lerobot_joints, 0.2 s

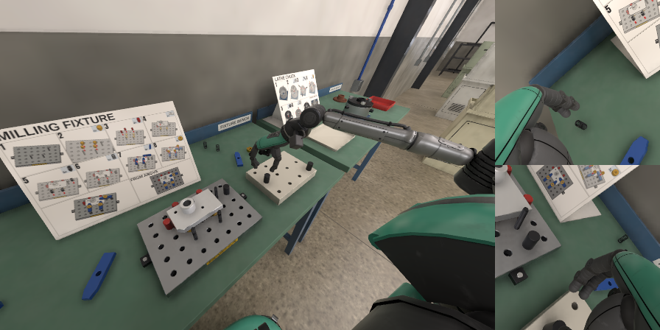R joints 69 83 -66 113 94 -53 -14, 468 -292 113, 0 -1 -100, 76 65 -1, 40, tips 15 20 124, 23 74 125, 6 74 125, -10 40 66, -21 39 59. L joints 109 111 -95 130 73 -67 32, 384 425 172, 1 -1 -100, -99 -17 0, 95, tips 15 8 124, 23 -102 125, 6 -102 126, -10 -40 66, -22 -40 59. Torso joints 273. Base. Head -26 35. Camera 120 -39 476, 67 -36 -65, -44 -90 4
{"right_j1.pos": 68.8, "right_j2.pos": 82.8, "right_j3.pos": -65.8, "right_j4.pos": 113.1, "right_j5.pos": 94.2, "right_j6.pos": -53.4, "right_j7.pos": -13.6, "right_grip.pos": 41, "right_thumb_x.pos": 15.2, "right_thumb_y.pos": 19.6, "right_thumb_z.pos": 124.1, "right_index_x.pos": 23.2, "right_index_y.pos": 74.4, "right_index_z.pos": 125.3, "right_middle_x.pos": 6.3, "right_middle_y.pos": 74.0, "right_middle_z.pos": 124.8, "right_ring_x.pos": -9.8, "right_ring_y.pos": 40.1, "right_ring_z.pos": 65.8, "right_little_x.pos": -21.5, "right_little_y.pos": 39.0, "right_little_z.pos": 59.3, "left_j1.pos": 109.1, "left_j2.pos": 111.1, "left_j3.pos": -94.6, "left_j4.pos": 130.3, "left_j5.pos": 73.2, "left_j6.pos": -66.8, "left_j7.pos": 31.7, "left_grip.pos": 99, "left_thumb_x.pos": 15.0, "left_thumb_y.pos": 7.8, "left_thumb_z.pos": 124.4, "left_index_x.pos": 23.4, "left_index_y.pos": -102.0, "left_index_z.pos": 125.3, "left_middle_x.pos": 6.0, "left_middle_y.pos": -101.6, "left_middle_z.pos": 125.6, "left_ring_x.pos": -10.1, "left_ring_y.pos": -40.2, "left_ring_z.pos": 65.9, "left_little_x.pos": -21.7, "left_little_y.pos": -39.5, "left_little_z.pos": 59.4, "t1.pos": 272.7, "forward.pos": 0.0, "left.pos": 0.0, "turn_left.pos": 0.0, "pan.pos": -26.5, "tilt.pos": 35.5}

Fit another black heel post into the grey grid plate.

{"right_j1.pos": 66.9, "right_j2.pos": 83.2, "right_j3.pos": -66.1, "right_j4.pos": 110.1, "right_j5.pos": 99.2, "right_j6.pos": -52.6, "right_j7.pos": -23.4, "right_grip.pos": 42, "right_thumb_x.pos": 15.3, "right_thumb_y.pos": 19.2, "right_thumb_z.pos": 124.1, "right_index_x.pos": 23.1, "right_index_y.pos": 74.6, "right_index_z.pos": 125.3, "right_middle_x.pos": 6.3, "right_middle_y.pos": 74.0, "right_middle_z.pos": 124.8, "right_ring_x.pos": -9.8, "right_ring_y.pos": 40.1, "right_ring_z.pos": 66.1, "right_little_x.pos": -21.3, "right_little_y.pos": 39.0, "right_little_z.pos": 59.5, "left_j1.pos": 109.1, "left_j2.pos": 111.0, "left_j3.pos": -94.6, "left_j4.pos": 130.2, "left_j5.pos": 73.2, "left_j6.pos": -66.8, "left_j7.pos": 31.7, "left_grip.pos": 99, "left_thumb_x.pos": 15.2, "left_thumb_y.pos": 7.2, "left_thumb_z.pos": 124.9, "left_index_x.pos": 23.4, "left_index_y.pos": -101.9, "left_index_z.pos": 125.3, "left_middle_x.pos": 5.9, "left_middle_y.pos": -101.8, "left_middle_z.pos": 125.5, "left_ring_x.pos": -10.1, "left_ring_y.pos": -40.2, "left_ring_z.pos": 65.4, "left_little_x.pos": -21.3, "left_little_y.pos": -39.6, "left_little_z.pos": 59.1, "t1.pos": 272.6, "forward.pos": 0.0, "left.pos": 0.0, "turn_left.pos": 0.0, "pan.pos": -26.4, "tilt.pos": 35.4}
